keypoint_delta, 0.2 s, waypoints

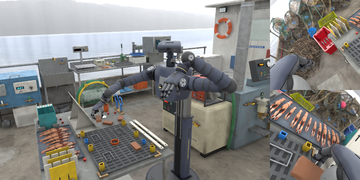R -328 685 1494, 0 100 0, -95 0 -31, 39, tips 16 20 124, 24 74 126, 6 74 125, -10 42 56, -22 42 51. L 182 350 1023, 0 100 0, 87 0 50, 96, tips 15 12 123, 21 -106 124, 4 -106 125, -13 -107 122, -28 -104 102. Base. Camera 829, -1 29 96, 100 3 0

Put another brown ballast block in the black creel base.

R500510450486500496514500504t502528492i498485497m500485496r500500500l501499501 L500500500501500499501500499 B500500500
